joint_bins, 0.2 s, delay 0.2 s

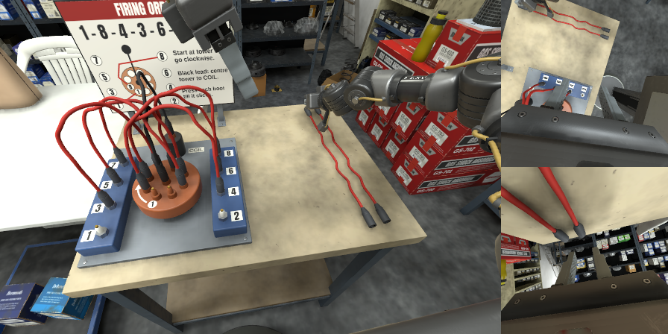R joints 97 38 -122 74 -20 -24 -55, 806 -368 65, 83 -3 -55, 3 100 -1, 30. L joints 135 9 -92 95 -60 41 109, 433 -59 364, 3 -41 -91, -100 -5 -1, 56. Torso joints 667. Base. Head -10 48. Camera 128 -15 512, 66 -12 -74, -18 -98 0

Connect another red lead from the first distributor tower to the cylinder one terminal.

120 125 128 120 134 129 126 70 128 128 129 129 128 128 129 129 128 128 128 128 128 128
